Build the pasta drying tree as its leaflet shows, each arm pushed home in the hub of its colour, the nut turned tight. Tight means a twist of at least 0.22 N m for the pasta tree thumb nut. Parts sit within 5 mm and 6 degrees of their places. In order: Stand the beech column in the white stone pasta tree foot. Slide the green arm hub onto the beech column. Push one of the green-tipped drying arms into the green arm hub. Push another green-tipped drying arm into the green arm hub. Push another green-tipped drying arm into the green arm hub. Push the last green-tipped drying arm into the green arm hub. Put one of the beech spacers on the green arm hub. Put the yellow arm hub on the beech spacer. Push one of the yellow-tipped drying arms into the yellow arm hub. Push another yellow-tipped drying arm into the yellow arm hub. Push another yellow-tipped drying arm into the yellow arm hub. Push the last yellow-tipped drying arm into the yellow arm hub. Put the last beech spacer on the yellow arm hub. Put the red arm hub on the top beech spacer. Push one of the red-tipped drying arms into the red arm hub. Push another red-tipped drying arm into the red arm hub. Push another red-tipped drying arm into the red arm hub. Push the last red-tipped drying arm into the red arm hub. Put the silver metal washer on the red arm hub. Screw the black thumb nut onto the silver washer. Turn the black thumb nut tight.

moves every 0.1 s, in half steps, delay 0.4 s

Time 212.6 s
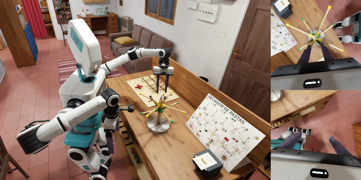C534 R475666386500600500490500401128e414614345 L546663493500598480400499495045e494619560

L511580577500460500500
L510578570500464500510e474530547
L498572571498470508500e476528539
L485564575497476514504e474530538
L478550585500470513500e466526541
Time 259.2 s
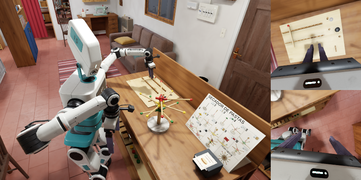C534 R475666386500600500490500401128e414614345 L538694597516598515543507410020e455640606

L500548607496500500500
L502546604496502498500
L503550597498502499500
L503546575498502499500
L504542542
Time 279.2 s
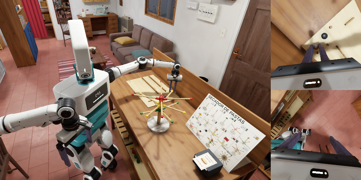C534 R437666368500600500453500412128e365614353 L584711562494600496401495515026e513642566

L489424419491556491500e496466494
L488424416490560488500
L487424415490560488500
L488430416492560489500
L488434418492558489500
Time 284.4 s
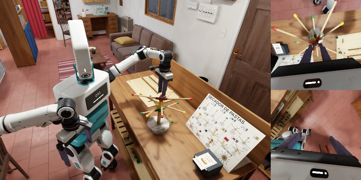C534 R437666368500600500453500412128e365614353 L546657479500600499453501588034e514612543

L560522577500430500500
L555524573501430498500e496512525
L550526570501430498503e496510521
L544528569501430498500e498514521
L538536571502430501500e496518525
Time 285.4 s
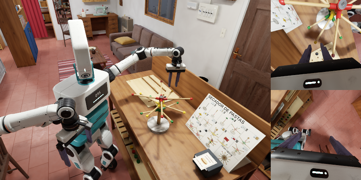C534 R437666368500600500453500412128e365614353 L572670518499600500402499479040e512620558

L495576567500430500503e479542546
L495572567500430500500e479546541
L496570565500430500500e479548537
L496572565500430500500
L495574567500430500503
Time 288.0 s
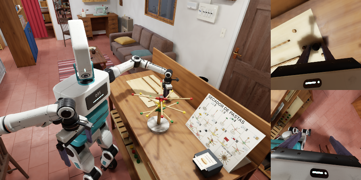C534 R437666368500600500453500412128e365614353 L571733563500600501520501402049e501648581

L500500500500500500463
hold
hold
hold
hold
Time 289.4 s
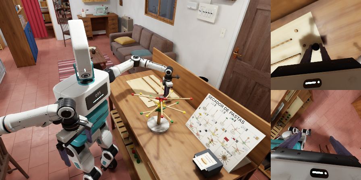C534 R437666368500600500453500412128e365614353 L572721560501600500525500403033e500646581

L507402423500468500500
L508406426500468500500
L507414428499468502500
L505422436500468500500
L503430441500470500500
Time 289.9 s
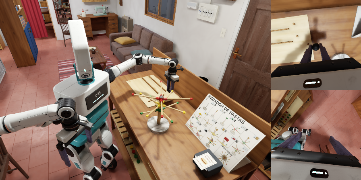C534 R437666368500600500453500412128e365614353 L574694539501600500553500415033e507636572

L497434438500474500500e513460453
L488438431500478500500e507458454
L463450421500482500500
L442464415498486499500
L438474422498492499500
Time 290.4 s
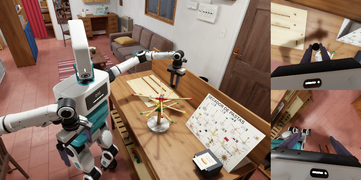C534 R437666368500600500453500412128e365614353 L575671518500600501577501436033e514625558

L443480431
L442480428e501478476
L441480426e498474472
L454484444
L471490465
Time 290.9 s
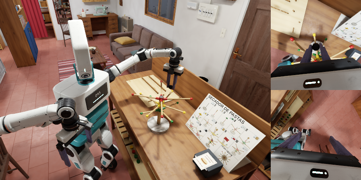C534 R437666368500600500453500412128e365614353 L560662497501600500582500443033e514619552

L480494477
L483496480
L487496485
L494498490
L497498496
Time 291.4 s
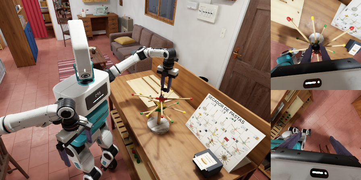C534 R437666368500600500453500412128e365614353 L551658485500600500582500443033e514615546

hold
hold
hold
hold
L494504490500500500504
L486506479
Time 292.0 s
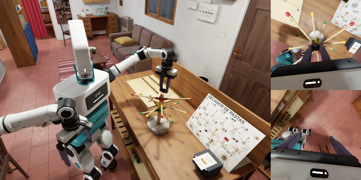C534 R437666368500600500453500412128e365614353 L549658483500600500582500443033e514614545

L481506475
L484506479
L491510487
L497512496
L500510500
L500508500
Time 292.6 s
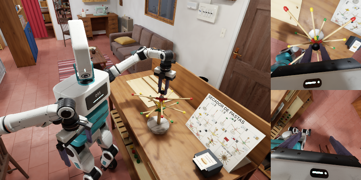C534 R437666368500600500453500412128e365614353 L546659478500600500582500443033e515614543

L500508500
L500508500
L500506500
L500506500
hold
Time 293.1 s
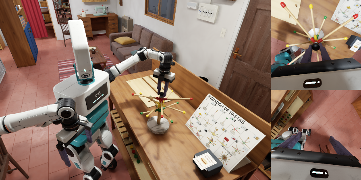C534 R437666368500600500453500412128e365614353 L545662477500600500582500443033e515615543

hold
L500502500500550500500e500500500
L500502500502600501500
L500502500502614501500
L502502501500614500500e509516500
L502502501502616501500
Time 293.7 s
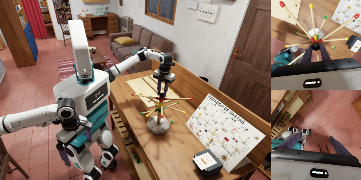C534 R437666368500600500453500412128e365614353 L545663477500600500579500438033e515615543

L502502501502616501500e506510496
L503502499502616501500
L503502499502616501500e498498499
L503502499502616501500e496492500
L503502499500616500500
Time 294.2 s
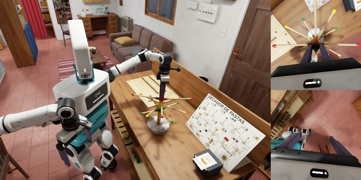C534 R437666368500600500453500412128e365614353 L545663478500600500480500402033e517619543

L501502498500616500500e500500500
L501502498500616500500e497494501
L501502498500616500500
L501502498502616501500e500500500
L501502498502616501500e496490500
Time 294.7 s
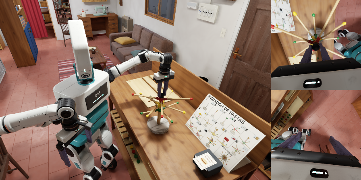C534 R437666368500600500453500412128e365614353 L545663478500600500401500486033e518619543

L501502498500616500500
L501502498500616500500e504510500
L500502500502616501500e498496499
L500502500502616501500
L500502500502616501500e504506497
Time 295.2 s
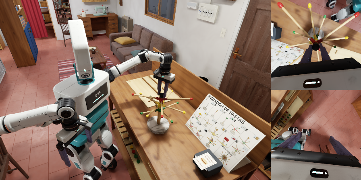C534 R437666368500600500453500412128e365614353 L545663478500600500435500576033e518619543

L500502500502616501500
L500502500502606501510
L500502500502566501500e504506497
hold
hold
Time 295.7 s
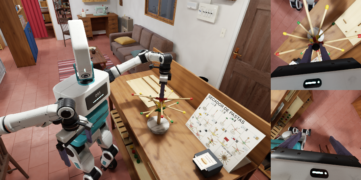C534 R437666368500600500453500412128e365614353 L546663478500600500550500587033e518621543

hold
hold
hold
hold
L500500500500454500500
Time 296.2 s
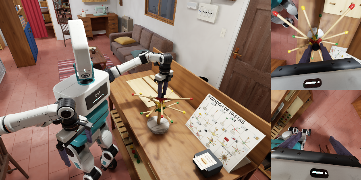C534 R437666368500600500453500412128e365614353 L546663478500600500573500568043e519622543

L500500500500408500500e495488502
L500500500500392500500
L500500500498390499500
L500500500499390497500e492486503
L500500500500390500500
L500498500500392500500e493486501
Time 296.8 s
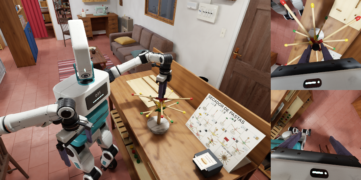C534 R437666368500600500453500412128e365614353 L545663478500600500525500597043e518620543

L500500500500392500500
L500500500500390500500e493486501
L500500500501390498500
L500500500499392497500e490484502
L500500500498392499500
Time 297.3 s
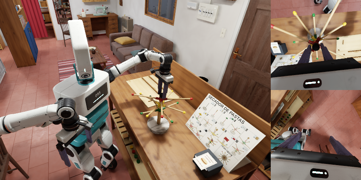C534 R437666368500600500453500412128e365614353 L545663478500600500428500569043e516617543

L500500500498390499500
L500500500500390500500e491484500
L500500500500392500500
L500500500498392499500e489482499
L499500502498390499500
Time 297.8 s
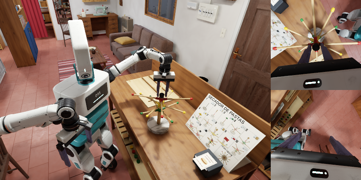C534 R437666368500600500453500412128e365614353 L546663478500600500402500482043e514613543

L500498500500390500500
L500500500500392500500e489480495
L500500500498392499500
L500500500498390499500e486480497
L500500500500390500500
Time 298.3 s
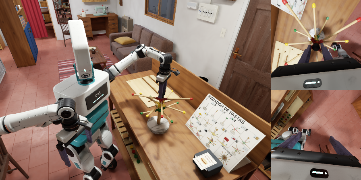C534 R437666368500600500453500412128e365614353 L545663478500600500478500402043e512608543

L500500500500392500500
L500500500498392499500e497496501
L500500500499390497500
L500500500500398500500
L500500500500438500500
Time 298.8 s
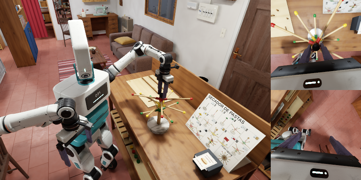C534 R437666368500600500453500412128e365614353 L545663478500600501574501433043e508603542

hold
hold
hold
L500500500500500500495
hold
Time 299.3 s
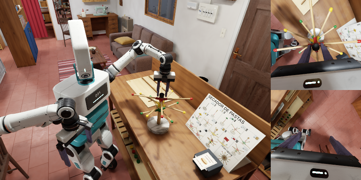C534 R437666368500600500453500412128e365614353 L545663478500600501600500496043e507602541

L500500500500500500495
hold
L500500500500500500495
L500500500500500500495
hold
L502500501500500500495
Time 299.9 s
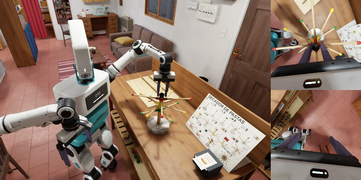C534 R437666368500600500453500412128e365614353 L545663478500600500600500496038e507602541

hold
L502500501500500500495
L502500501500526500500e499500502
L501500498500570500504
L501500498500600500500
L501500498500608500500e513518506
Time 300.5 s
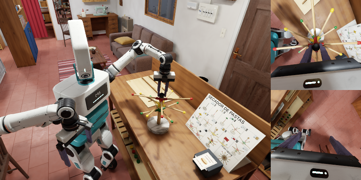C534 R437666368500600500453500412128e365614353 L545663478500600500600500493033e507602541

L500500500500608500500
L500500500502610501500
L500500500501610503500e512516499
L500500500501608503500
L500500500502608501500
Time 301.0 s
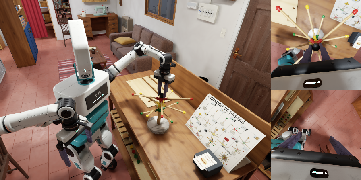C534 R437666368500600500453500412128e365614353 L545663478501600500552500415033e510606543

L500500500502610501500e509514500
L500500500502610501500
L500500500502610501500e507512499
L500500500502610501500
L502500501500608500500
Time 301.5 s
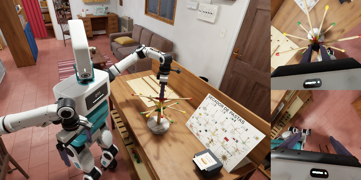C534 R437666368500600500453500412128e365614353 L545663477500600500451500413033e513611544

L502500501500608500500e506512501
L502500501500610500500
L502500501500610500500
L502500501502608501500e505510498
L502500501502608501500
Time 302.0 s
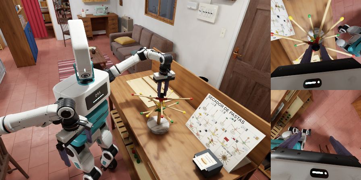C534 R437666368500600500453500412128e365614353 L545663477500600500401500489033e516615543

L502500501502610501500
L502500501500610500500e504508497
L502500501500610500500
L503500499502610501500e501500498
L503500499502608501500e496490498
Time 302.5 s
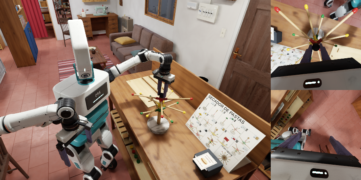C534 R437666368500600500453500412128e365614353 L545663478500600500442500581033e518619543

L503500499500608500500
L503500499500610500500
L503500499500584500510e504506497
L503500499500538500500
L503500499501510498500
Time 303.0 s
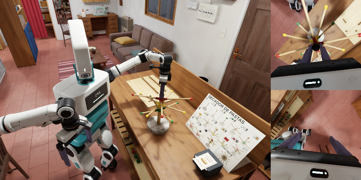C534 R437666368500600500453500412128e365614353 L545663478500600500542500591033e518620543

hold
hold
hold
hold
hold
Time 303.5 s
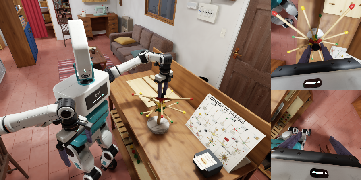C534 R437666368500600500453500412128e365614353 L546664478500600501573499568043e518621543

L500500500500452500500
L500500500498404499500e495488502
L500500500498388499500
L500500500500388500500
L500500500500388500500e493486501
L500500500498388499500
L500500500498388499500e492484503
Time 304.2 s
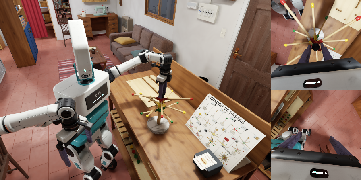C534 R437666368500600500453500412128e365614353 L546663478500600500524500597043e517619543

L500500500500388500500
L500498500500390500500
L500500500500390500500e491486500
L500500500500388500500
L500500500501388498500e491484500
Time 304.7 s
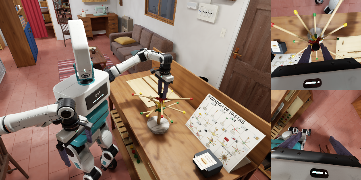C534 R437666368500600500453500412128e365614353 L546663478500600500425500566043e516615543

L499500502500388500500
L500500500498388499500e488482501
L500500500498388499500
L498500499500388500500
L500500500500388500500e488480496
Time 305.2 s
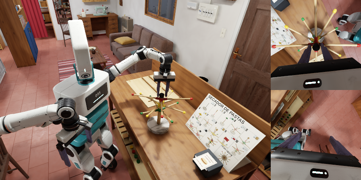C534 R437666368500600500453500412128e365614353 L546663478500600501403500476043e514612543

L500500500500390500500
L500500500498390499500e486480497
L500500500499388497500
L500498500500388500500
L500500500500388500500e498496499
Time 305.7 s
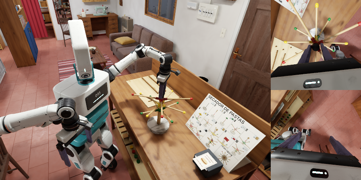C534 R437666368500600500453500412128e365614353 L546663478500600500476500403043e510607543

L500500500498388499500
L500500500498388499500e501500503
L500500500498390499500
L502502501500396500500
L500500500500436500500
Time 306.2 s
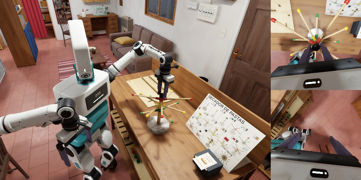C534 R437666368500600500453500412128e365614353 L546664478500600500581500441043e508603542

L500498500501480498500
hold
L500500500500500500500
hold
L500500500500500500495
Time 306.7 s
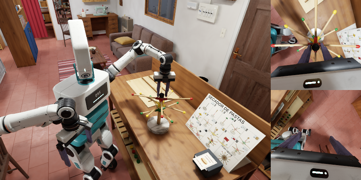C534 R437666368500600500453500412128e365614353 L546663478500600500600500509043e507602542

hold
L500500500500500500495
hold
L500500500500500500495
hold
L502500501500500500495
hold
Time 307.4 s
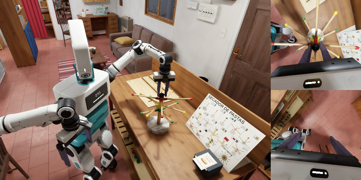C534 R437666368500600500453500412128e365614353 L546663478500600500600500509038e507602542

L502500501500508500495
L502500501500548500504e504506502
L502500501500588500500
L502500501500606500500e512518504
L502500501501610503500
L502500501502610501500
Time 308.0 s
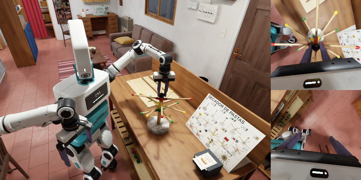C534 R437666368500600500453500412128e365614353 L545663478500600500600500493033e508602542

L502500501502608501500e512516504
L502500501502608501500
L502500501502610501500e511516501
L502500501502610501500
L502500501502608501500e509514500
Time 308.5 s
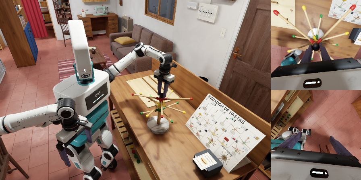C534 R437666368500600500453500412128e365614353 L545663478500600500544500410033e511608543

L502500501502608501500
L502500501502610501500e507512499
L502500501502610501500
L502500501500610500500
L502500501500610500500e506512501
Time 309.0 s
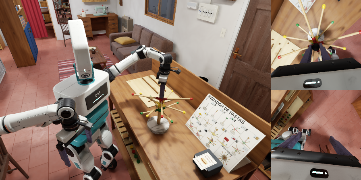C534 R437666368500600500453500412128e365614353 L545663478500600500453500412033e514613544

L500502500500608500500
L500502500502608501500
L502500501502610501500e504508497
L502500501500610500500
L502500501500610500500
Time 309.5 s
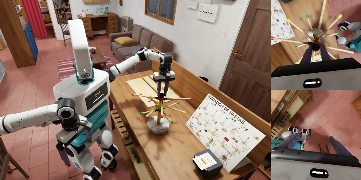C534 R437666368500600500453500412128e365614353 L545664478500600500400500498033e516617544

L502500501502610501500e505510498
L502500501502608501500
L502500501502608501500e498496499
L502500501500610500500
L502500501500610500500e501502498
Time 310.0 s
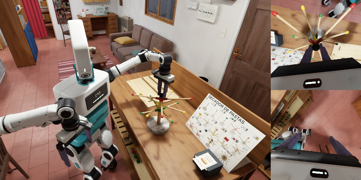C534 R437666368500600500453500412128e365614353 L545664478500600500459500591033e518620543

L502500501502602501510
L502500501500562500500
L502500501500520500500
hold
hold
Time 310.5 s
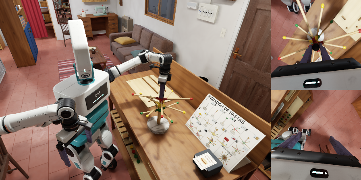C534 R437666368500600500453500412128e365614353 L545664478500600500549500587033e518621543

hold
hold
hold
hold
L498500499500454500500
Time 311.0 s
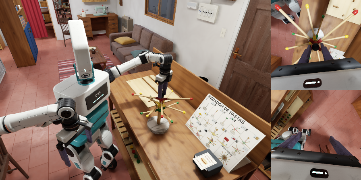C534 R437666368500600500453500412128e365614353 L546664478500600500564500577043e519621543

L498500499500406500500e495486502
L500500500498392499500
L500500500499392497500
L500502500500390500500e493486501
L501500498500390500500
L502498501500390500500
L500500500500392500500e492486503
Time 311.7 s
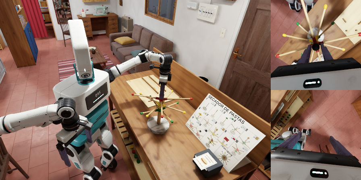C534 R437666368500600500453500412128e365614353 L545664478500600500502500600043e518619543

L500500500500392500500
L500500500501390498500e491484500
L500500500501390498500
L500498500498392499500e490484502
L500500500498392499500
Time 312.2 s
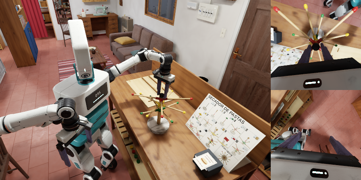C534 R437666368500600500453500412128e365614353 L546664478500600500414500551043e516615543

L500500500500390500500
L500500500500390500500e489482499
L500500500498392499500
L500500500499392497500
L499500502500390500500e488482496
